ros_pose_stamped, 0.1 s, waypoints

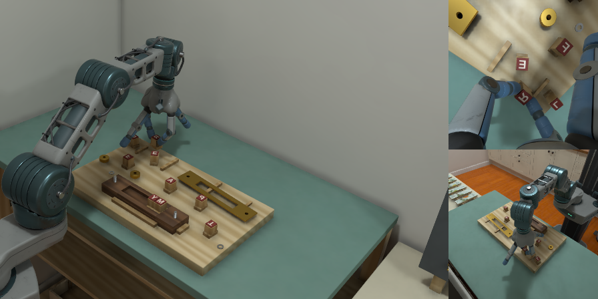R 667 193 87, -10 -1 -100, -6 100 0, 20, tips 0 -19 157, 119 0 143, 0 20 157, -119 0 143. Camera -205 -935 956, 61 59 -53, 74 -67 10
pose: {position: {x: 0.6675, y: 0.1934, z: 0.0867}, orientation: {x: 0.032, y: -0.998, z: 0.002, w: 0.048}}
gripper: {position: 0.0201}
thumb: {thumb_x: 0.0000, thumb_y: -0.0193, thumb_z: 0.1573}
index: {index_x: 0.1191, index_y: 0.0000, index_z: 0.1426}
middle: {middle_x: 0.0000, middle_y: 0.0199, middle_z: 0.1571}
ring: {ring_x: -0.1192, ring_y: 0.0000, ring_z: 0.1425}

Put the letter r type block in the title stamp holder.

pose: {position: {x: 0.6161, y: 0.1355, z: 0.1198}, orientation: {x: -0.174, y: -0.984, z: -0.016, w: 0.020}}
gripper: {position: 0.0055}
thumb: {thumb_x: 0.0000, thumb_y: -0.0173, thumb_z: 0.1561}
index: {index_x: 0.1191, index_y: 0.0000, index_z: 0.1417}
middle: {middle_x: 0.0000, middle_y: 0.0161, middle_z: 0.1559}
ring: {ring_x: -0.1191, ring_y: 0.0000, ring_z: 0.1417}
